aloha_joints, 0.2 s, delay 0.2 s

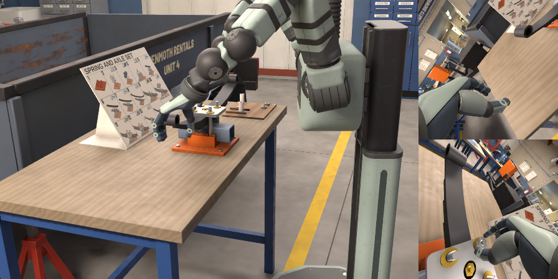R joints 153 15 41 127 32 3 -4, 455 -64 950, 2 1 -100, 96 29 3, 15, tips 14 21 104, 14 58 105, 6 38 52, -9 36 47. L joints 168 10 -44 116 -36 -22 -37, 433 380 998, 0 0 -100, -97 25 0, 40, tips 37 -22 103, 17 -75 105, 6 -75 107, -11 -74 102. Torso joints 633. Base. Camera 232 1479 1388, 11 -93 -34, -99 -10 -3
[2.926, 0.170, -0.770, 2.031, -0.631, -0.385, -0.651, 0.50, 0.037, -0.022, 0.103, 0.017, -0.075, 0.105, 0.006, -0.075, 0.107, -0.011, -0.074, 0.102, 2.671, 0.266, 0.713, 2.208, 0.554, 0.056, -0.075, 0.18, 0.014, 0.021, 0.104, 0.014, 0.058, 0.105, 0.006, 0.038, 0.052, -0.009, 0.036, 0.047, 0.633, 0.000, 0.000, 0.000]

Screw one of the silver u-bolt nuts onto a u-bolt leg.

[2.925, 0.172, -0.771, 2.030, -0.631, -0.386, -0.653, 0.50, 0.037, -0.022, 0.103, 0.016, -0.074, 0.105, 0.006, -0.074, 0.107, -0.011, -0.075, 0.103, 2.522, 0.504, 0.601, 1.991, 0.141, -0.407, -1.135, 0.19, 0.013, 0.020, 0.104, 0.012, 0.058, 0.105, 0.006, 0.037, 0.061, -0.008, 0.034, 0.054, 0.633, 0.000, 0.000, 0.000]
